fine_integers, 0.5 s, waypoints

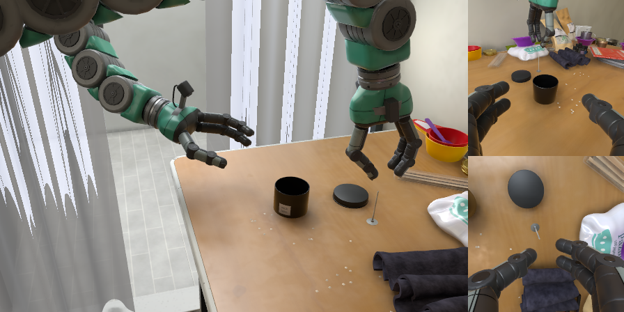R 878 -259 114, 19 -8 -98, 97 -15 20, 22, tips 0 -20 145, 12 20 147, -12 20 147. L 675 -92 98, 69 -68 -24, -70 -71 -1, 88, tips 0 53 145, 12 -52 147, -12 -52 147. Camera 443 -774 492, 28 82 -50, 95 -32 0
87823,-25946,11428,22483,19079,1413,2206,0,-1962,14548,1152,1956,14693,-1151,1954,14690,67505,-9185,9819,19979,-8268,15692,8770,0,5288,14532,1151,-5202,14661,-1152,-5183,14682

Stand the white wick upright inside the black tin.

87673,-26006,6603,22477,19069,1417,2178,0,-1937,14533,1151,1948,14698,-1152,1946,14695,67508,-9186,9827,19976,-8269,15693,8799,0,5354,14519,1152,-5232,14651,-1152,-5214,14680
